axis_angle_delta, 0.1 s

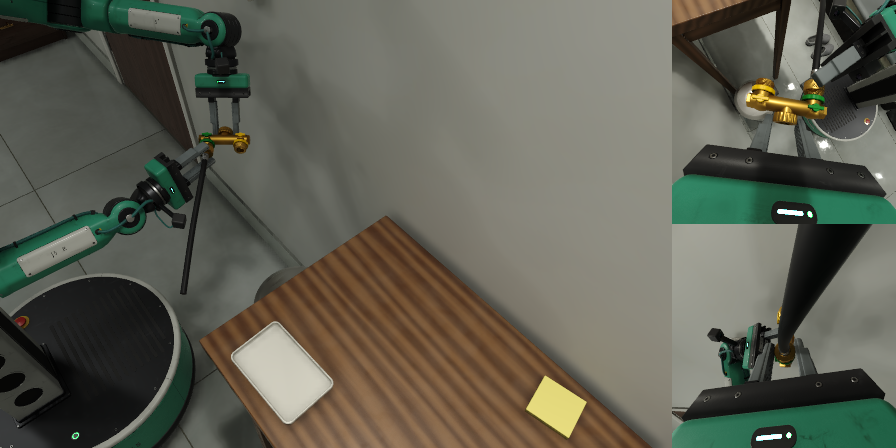R 473 -148 121, 99 14 9, 10 -7 -99, 31. L 547 -112 125, -34 -39 -86, -79 61 3, 33. Camera 183 -947 891, 39 48 -78, 77 -63 0

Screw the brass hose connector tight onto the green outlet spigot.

right position: 0.2 0.0 0.2; rotation: 0.63 0.78 0.00 10.5; gripper: 1.7
left position: 0.0 0.1 0.0; rotation: -0.06 -0.96 0.26 0.3; gripper: 1.7
